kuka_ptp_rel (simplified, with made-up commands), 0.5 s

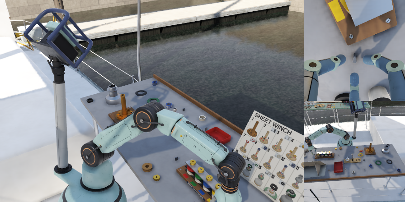R joints 85 41 70 13 69 -14, 52 -608 45, 0 0 -100, 25 -97 0, 37, tips 0 -27 147, 23 14 146, -23 14 146. Torso joints 140. Base. Camera -633 -838 941, 67 56 -49, 61 -79 -5

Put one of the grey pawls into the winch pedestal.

PTP_REL {A1 -0.25, A2 1.22, A3 1.52, A4 0.57, A5 -2.85, A6 1.44}
GRIP(23.1)
SET_thumb({thumb_x 0.0, thumb_y 8.2, thumb_z 0.4})
SET_index({index_x -5.1, index_y -3.4, index_z -0.1})
SET_middle({middle_x 6.6, middle_y -4.4, middle_z 0.4})
